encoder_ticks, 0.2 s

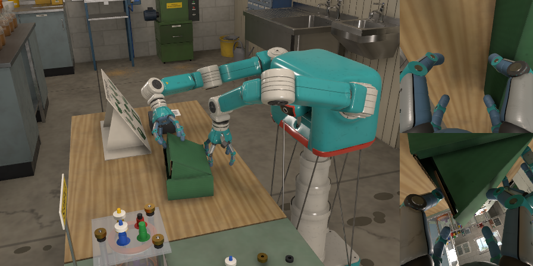R joints 83 21 -49 37 -70 81 90, 603 -15 143, -13 71 -69, -41 60 69, 83, tips 0 -49 123, 47 0 123, 0 47 124, -48 0 123. L joints 109 31 -105 96 -72 57 112, 438 34 62, 2 -7 -100, 83 56 -2, 89, tips 0 51 123, 52 0 123, 0 -51 123, -52 0 123. Torso joints 374. Base. Camera 875 1257 777, -26 -87 -43, -95 30 -3
2992,2285,1486,2473,1256,2972,3078,83,0,-49,123,47,0,123,0,47,124,-48,0,123,3291,2406,856,3140,1231,2700,3323,89,0,51,123,52,0,123,0,-51,123,-52,0,123,374,0,0,2048

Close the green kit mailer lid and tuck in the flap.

2989,2284,1485,2476,1254,2967,3079,81,0,-46,124,49,0,124,0,47,123,-47,0,124,3291,2406,856,3140,1232,2700,3322,90,0,52,123,52,0,123,0,-52,123,-52,0,123,374,0,0,2048
